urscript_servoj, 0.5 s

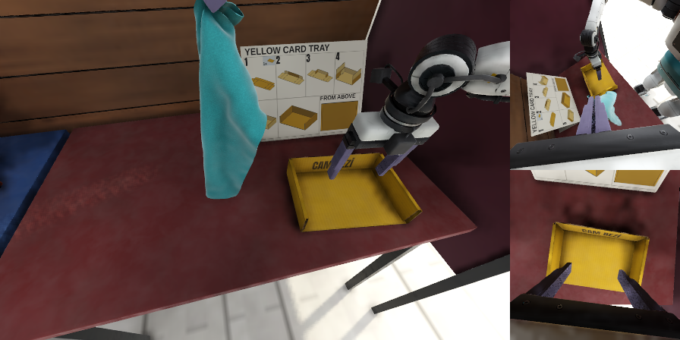R joints 116 51 -118 110 -84 72 -130, 472 -242 123, 15 2 -99, 9 -100 0, 110. L joints 118 31 -76 75 127 -90 -45, 472 47 448, 7 -59 -80, -97 17 -20, 3. Torso joints 329. Base. Head 0 49. Camera 149 0 495, 66 0 -75, 0 -100 0
servoj([2.0215, 0.8943, -2.0534, 1.9160, -1.4624, 1.2646, -2.2733]) # right
rq_move(35) # right
servoj([2.0670, 0.5479, -1.3271, 1.3159, 2.2180, -1.5770, -0.7908]) # left
rq_move(249) # left
set_torso([0.329])
set_base([0.000, 0.000, 0.0000])
set_head([-0.0011, 0.8496])

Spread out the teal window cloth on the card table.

servoj([1.9386, 0.8109, -1.3943, 1.5978, 2.1614, -1.5208, -0.8690]) # left
rq_move(255) # left
set_base([0.000, 0.000, -0.0001])
set_head([-0.0022, 0.8479])
